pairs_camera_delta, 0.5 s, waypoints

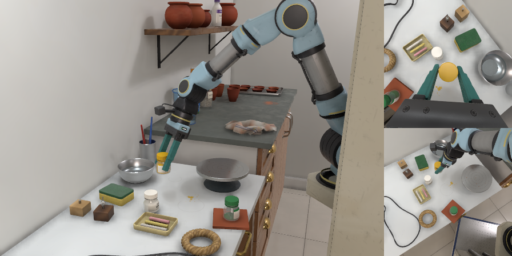R -91 110 1112, -38 92 6, -48 -25 84, 45. Camera 549, 1 -96 -29

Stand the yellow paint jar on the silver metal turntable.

position x=+13 y=-3 z=+8 rotation rx=+0.0 ry=+0.5 rz=+0.1 grip=-7
